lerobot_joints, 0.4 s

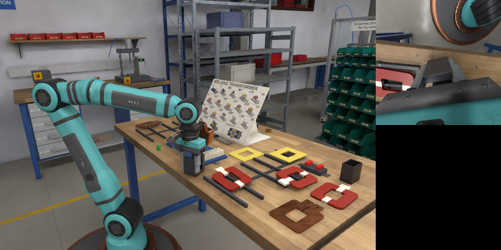R joints 63 -28 128 0 80 -67, 198 -274 33, 0 0 -100, -5 100 0, 50. Base. Camera -483 -850 495, 72 62 -31, 64 -77 -3
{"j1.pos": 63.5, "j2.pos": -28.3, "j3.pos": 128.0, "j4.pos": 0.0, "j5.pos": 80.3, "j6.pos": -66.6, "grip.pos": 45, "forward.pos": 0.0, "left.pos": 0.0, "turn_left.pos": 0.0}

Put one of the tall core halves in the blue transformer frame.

{"j1.pos": 63.4, "j2.pos": -28.5, "j3.pos": 124.2, "j4.pos": 0.0, "j5.pos": 84.3, "j6.pos": -66.5, "grip.pos": 36, "forward.pos": 0.0, "left.pos": 0.0, "turn_left.pos": 0.0}
